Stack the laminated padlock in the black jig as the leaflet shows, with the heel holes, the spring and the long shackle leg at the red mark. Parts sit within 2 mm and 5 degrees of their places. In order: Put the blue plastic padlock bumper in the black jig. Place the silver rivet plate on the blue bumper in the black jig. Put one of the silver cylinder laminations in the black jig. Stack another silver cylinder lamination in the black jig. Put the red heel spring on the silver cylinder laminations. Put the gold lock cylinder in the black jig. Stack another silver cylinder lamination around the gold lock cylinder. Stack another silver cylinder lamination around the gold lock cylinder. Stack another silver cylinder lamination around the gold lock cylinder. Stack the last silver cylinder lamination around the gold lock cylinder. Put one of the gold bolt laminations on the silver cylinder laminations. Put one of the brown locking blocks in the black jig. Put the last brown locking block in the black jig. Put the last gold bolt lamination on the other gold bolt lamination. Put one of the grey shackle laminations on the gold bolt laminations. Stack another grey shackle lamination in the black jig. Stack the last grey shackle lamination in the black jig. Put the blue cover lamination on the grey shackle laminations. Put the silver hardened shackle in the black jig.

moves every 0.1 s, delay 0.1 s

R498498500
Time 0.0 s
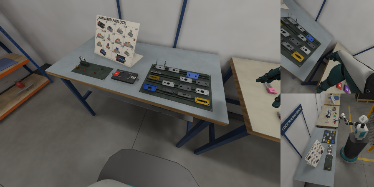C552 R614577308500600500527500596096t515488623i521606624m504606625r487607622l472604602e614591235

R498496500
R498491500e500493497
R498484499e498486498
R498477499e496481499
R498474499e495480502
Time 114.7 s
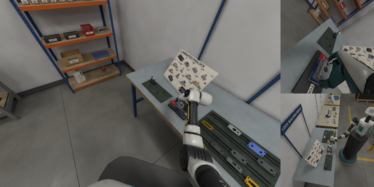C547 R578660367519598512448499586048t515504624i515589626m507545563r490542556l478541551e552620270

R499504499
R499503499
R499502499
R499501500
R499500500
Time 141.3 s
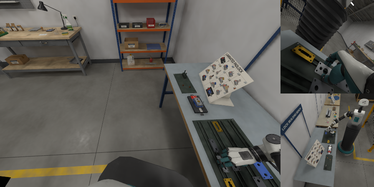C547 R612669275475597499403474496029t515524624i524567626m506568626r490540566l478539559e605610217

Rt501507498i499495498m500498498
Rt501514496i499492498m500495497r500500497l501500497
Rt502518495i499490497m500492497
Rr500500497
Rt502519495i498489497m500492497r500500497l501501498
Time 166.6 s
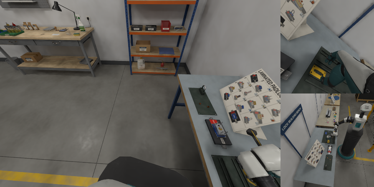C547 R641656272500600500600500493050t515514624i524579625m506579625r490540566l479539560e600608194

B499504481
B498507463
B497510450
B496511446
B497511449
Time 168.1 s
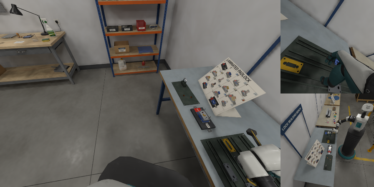C547 R641656272501600500600499493050t515514624i524579625m506579625r490540566l479539560e601609194

R499499503500497500500t500495500i500505500m500505500
R498499504500494500500t500483500i500517500m500517500
R498499506500490500500t500483500i500517500m500517500
R497500509500485500500
R497501513500480500500
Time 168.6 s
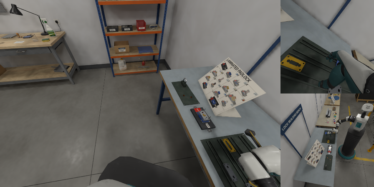C547 R640656275500600500600500507084t515497624i524597626m506596625r490540566l479539560e602606192

R496503515500475500500
R496503517500470500500
R496503519500467500500
R496503521500465500500
R495503522500463500500
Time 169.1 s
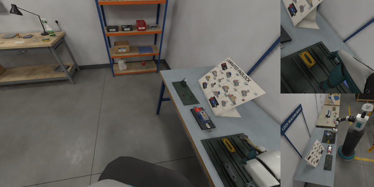C547 R639658283500600500582500557086t515496624i524597625m506597625r490540566l479539560e608596190

R495503522500462500500
R495503522501463501500
R496503521501466501500
R496502520500467500500
R496504518500469500500
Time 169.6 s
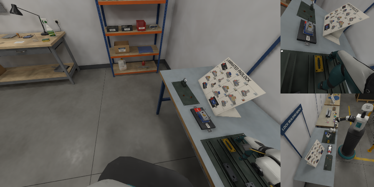C547 R637660293500600499531501595086t515496624i524597625m506597625r490540566l479539560e611595194

R496505517501472500500
R497507514501476500500
R497508512500480500500
R497507508500485500500
R497505506500490500500
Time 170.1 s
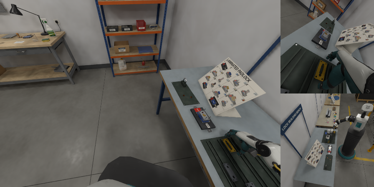C547 R636665300500600500492500600086t515496624i524597625m506597625r490540566l479539560e608604204

R498502503500494500500
hold
hold
hold
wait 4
R499498499
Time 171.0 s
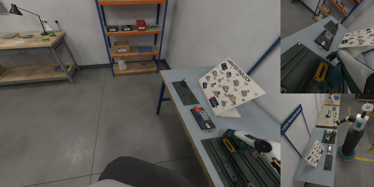C547 R635666301500600500486500599086t515496624i524597625m506597625r490540566l479539560e608605205

hold
hold
hold
R499501500
R499505500
R499508500
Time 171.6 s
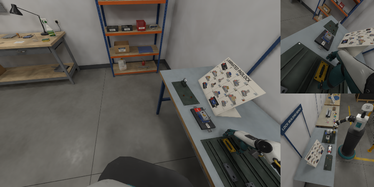C547 R635666300500600500487500599086t515496624i524597625m506597625r490540566l479539560e607605205

R499510500500499499500
R499509500
R499506500
R499502500
R499500500
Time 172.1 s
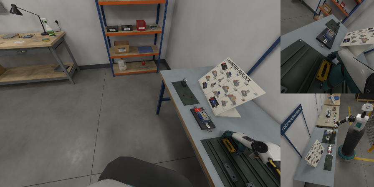C547 R636671300500600500486500599086t515496624i524597625m506597625r490540566l479539560e605608207

hold
hold
Rt500513500i500488500m500488500
hold
Rt500512500i500489500m500488500
Rt500501500i499500500m501500500
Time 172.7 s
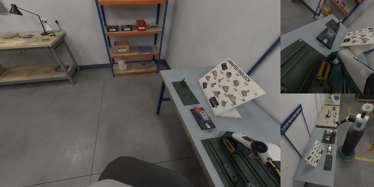C547 R636671301500600500486500599066t515506624i524588625m506587625r490540566l479539560e605608207

Rt500507500i500498500m500498500r500500498l500500499
Rt500509500i500496500m500496500r500500497l500500498
Rt500508500l501500497
Rt501507500i500495500m500494500r500500497
Rt501508500i500495500l501501498
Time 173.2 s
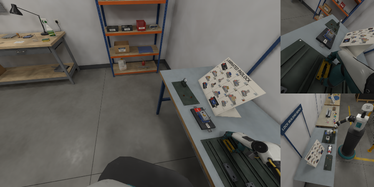C547 R636670301501600500486500599060t515511624i524585625m506586625r490540564l479539558e605608207

Rt501509500m500494500r500500497l500501498
Rt501510499i499496500m500494499
Rt501511499i499496500m500493499r499501498l500500498
Rt501513499i499495500m500492499r499501498l500501498
hold
Rt501515499i500494500m500491499r500501498l500501498
Rt501516498r500501498
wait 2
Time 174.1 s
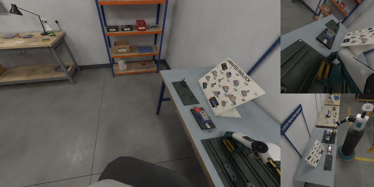C547 R636670301500600501486500599058t515511625i524583626m506585626r490542557l478541552e605608207

R499500500r500501498l500501499
R499499500
R499498500
R499497500
R498496500
R498494500
R499493500
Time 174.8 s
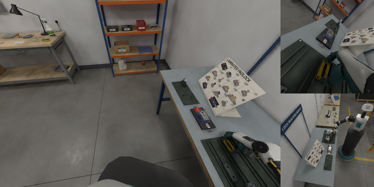C547 R636670300500600500486500599058t515512624i524583626m507586626r490543556l478542551e606607206

R499492500
R499492500
R499492501
R499494501
hold
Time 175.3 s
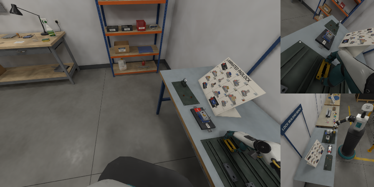C547 R636667300500600500486500599057t515512624i524583626m507586626r490543556l478542551e607605205

R499497500
hold
hold
hold
R502498500
R506498501
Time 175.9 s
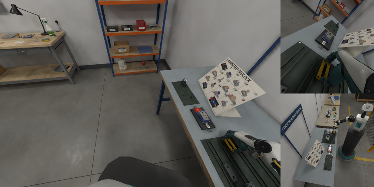C547 R636666300500600500486500599057t515512624i524583626m507586626r490543556l478542551e607605205

R511498501
R514499501
R516498500500501500500
R515498501
R511500501
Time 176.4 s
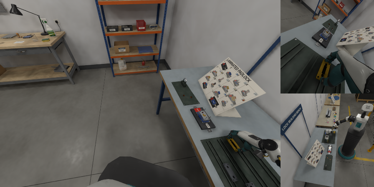C547 R643666300500600500486500599057t515512624i524583626m507586626r490543556l478542551e609604209

R507502501
R503502500
R500502500
hold
hold
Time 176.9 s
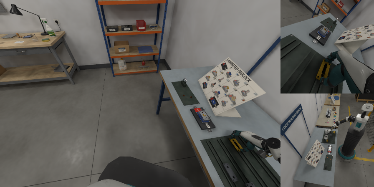C547 R646668301500600500486500599058t515512624i524583626m507586626r490543556l478542551e608606211

hold
R499499500t501514498m500491498r500500501
Rt501506500i499499500m500496499r500499504l500499501
Rt501497500i500504500m500501500r500498508l501499504
Rt500494500i500505500m500503500r500499506l501498505
Rt500493500i500506500r500500502l500499503
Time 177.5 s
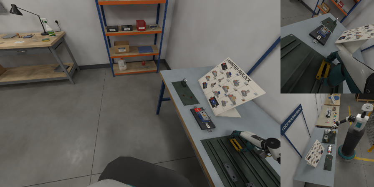C547 R646668301500600500486500599059t515511625i524584626m507586625r490541562l478541554e608606211

Rt500496500r500500502l500500502
R499499500l500500502
Ri500500499r500500502
Ri500499500r500500502l500500502
Rr500499501
R499497500r500499501
R499496500l501499501
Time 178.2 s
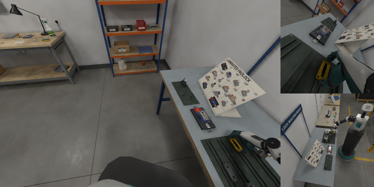C547 R646668301500600500487500599068t515505625i524588626m507588625r490540566l478540559e608606211

R499494500
R499493500
R499493500500501500500
R498495500500504500500
R499495500500508500500
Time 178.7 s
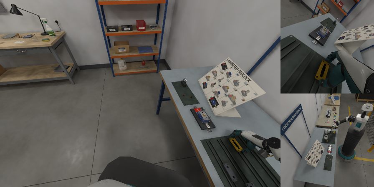C547 R646666301500600500488500599068t515505625i524588626m507588625r490540566l479539560e609604210

R499494500500513500500
R499494500500519500500
R498495500500524500500
R498496500500529500500
R498497501500533499500
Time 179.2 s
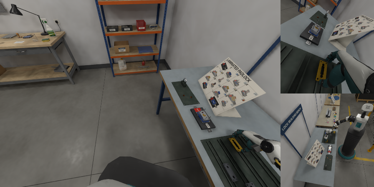C547 R646664301500600500519500598068t515505625i524588626m507588625r490540566l479539560e606606205

R498498501500537499500
R499499501500538500500
R499499502500538500500
R499499502500538500500
R498500501500536500500
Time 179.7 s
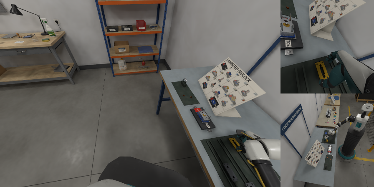C547 R646664301500600500575500566068t515505625i524588626m507588625r490540566l479539560e594619212

R498500501499532500500
R499501501499527500500
R499501501499522500500
R499501500499517500500
R498501500499512500500
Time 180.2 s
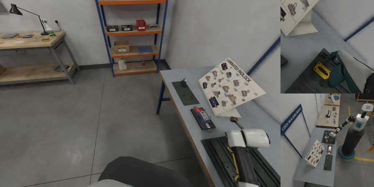C547 R646664301500600501597500525068t515505625i524588626m507588625r490540566l479539560e587626222

R498500500500507499500
hold
hold
hold
hold
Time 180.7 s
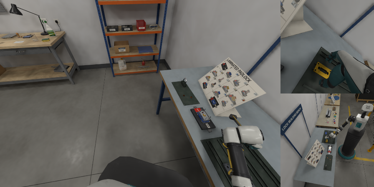C547 R646665301500600500599499514068t515505625i524588626m507588625r490540566l479539560e584627226

hold
R499501500t500504500i500497500m500495500
R499504500
R499508500t500504500i500497500m500495500
R499510500t500504500i500496500m500496500
R499509500499500501500t500504500i500496500
R499505500t500501500i500501500m500499500
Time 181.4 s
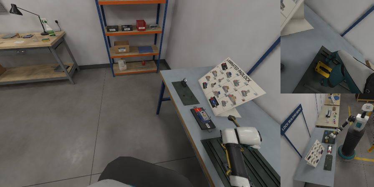C547 R646669301500600500599500514056t515511625i524583626m507582626r490540566l479539560e583628226

R499502500500500500500t500505499i500498499m500496499r500500499l500500499
Rt500499500i500500499m500499500r500501500l500499500
Rt500506500i500496500m500497500r500500499l500500499
Rt500499500i500499500m500501500r500500501l500500501
hold
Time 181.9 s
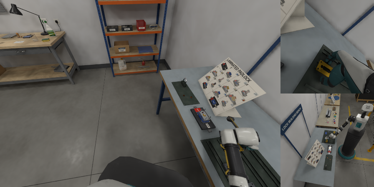C547 R646670301500600500599500514049t515515624i524580625m507578625r490540566l479539559e582628227

Rt500510500i500489500m500489500
Ri500488500
Rt500501500i500499500m499500500r500500499
Rt500506499i499500500m500499499r500500498l500500499
Rt501515497i499496499m500495498r500500497l501500497
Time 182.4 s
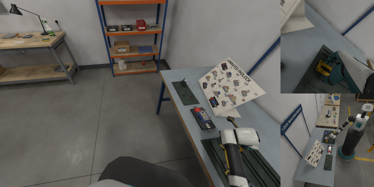C547 R646670301500600500599500514039t515519625i524574625m506574626r490540566l479539560e582628226

Rt502522495i499489498m500489497r500500497
Rr500500497l501501497
Rt501520495i499488498m499488497r500500497
Rr500500497l500500498
Rr500500497l500500498
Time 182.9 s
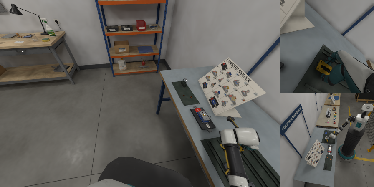C547 R646670301500600500599500514035t515522624i523572625m506572625r490540561l479540555e582628226

R499495500r500500497l500500498
R499489500
R499478500t501521494r500501498l500501498
R499467500
R499460500
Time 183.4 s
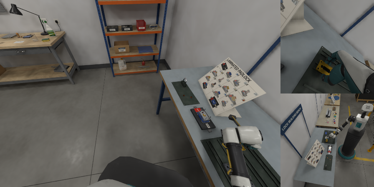C547 R646663301500600500599500514035t515522624i523572625m506572626r491541558l479541552e585626226

R499458500r499501499l500501499
R499464500
R499473500
R499484500m500489496r500501499
R499491500
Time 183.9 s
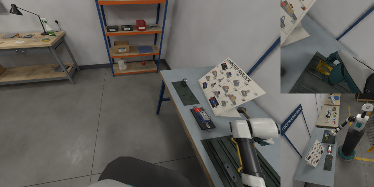C547 R646648301500600500599500514035t515522624i523572625m506572626r490542557l478542551e590623226

R499497500
hold
hold
hold
B504504497
B510511492
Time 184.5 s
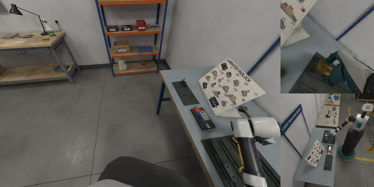C547 R645647302499600500599501514035t515522624i523572625m506572625r490542556l478542551e590623227

B517520486
B524527481
B531534477
B537540472
R500499502 B541544469
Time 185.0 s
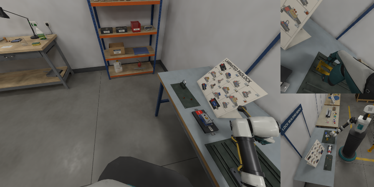C547 R645647302500600500599500514035t515522624i523572625m506572625r490542556l478542551e590623228

B545547466
B546549465
B546549465
B545548465
B543546467
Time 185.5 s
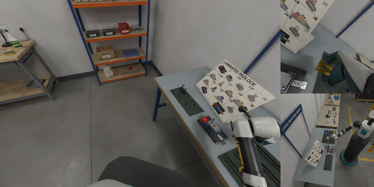C547 R646647301500600500599500514035t515522624i523572625m506572625r490542556l478542551e591623226

B541544469
B536539472
B531533476
B525527481
B518519486
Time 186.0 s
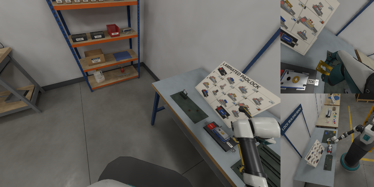C547 R646647300500600500599500514035t515522624i523572625m506572625r490542556l478542551e592622225

B510511492
hold
hold
hold
hold
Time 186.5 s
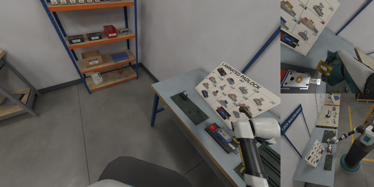C547 R646647301499600500599501514035t515522624i523572625m506572625r490542556l478542551e591622226

hold
hold
hold
hold
hold
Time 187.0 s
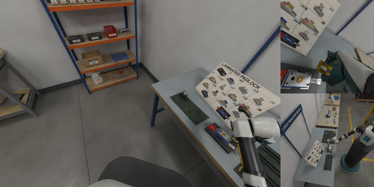C547 R646647301500600500599500514035t515522624i523572625m506572625r490542556l478542551e591623226

R497498501500499500500
R493498504500497500500
R489498508500495500500
R487499510500493500500
R484500512500491500500
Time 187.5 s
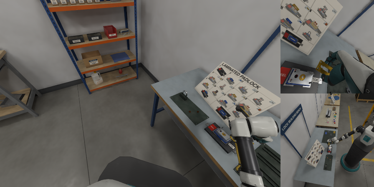C547 R642647304499600500598501521035t515522624i523572625m506572625r490542556l478542551e588624228

R482501513500490499500
R480503515501489499500
R480505515501489500500
R483506513500491500500
R486505511500492500500
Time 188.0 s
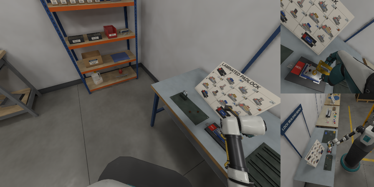C547 R633650311500600500592500538035t515522624i523572625m506572625r490542556l478542551e581628232

R489504508500494500500
R492502505500496500500
hold
R498498501
hold
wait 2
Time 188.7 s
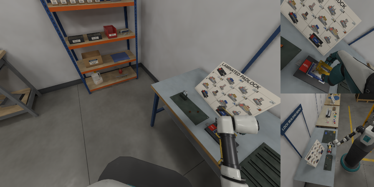C547 R630652314500600500590500544035t515522624i523572625m506572625r490542556l478542551e578629233

R498499500500499500500
R497502500
R497504500500499500500
R498504500
R499503500
R499504500
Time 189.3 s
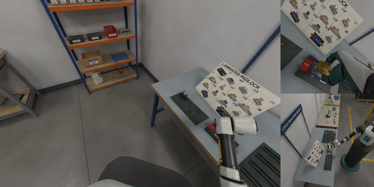C547 R630654314500600500589500545035t515522624i523572625m506572625r490542556l478542551e577630232

R499504500
R499504500
R499504500500499500500
R498504500500498500500
R498503499500498500500
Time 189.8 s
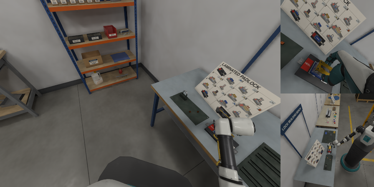C547 R630657314500600500589500546035t515522624i523572625m506572625r490542556l478542551e576630232

R499503500500498500500
R499504500500498500500
R499504500500498499500
R499504500
R499504500
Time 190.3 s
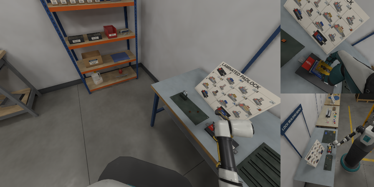C547 R630659314500600500587500549035t515522624i523572625m506572625r490542556l478542551e576630231

R499504500
R499503500
R498502500
hold
hold
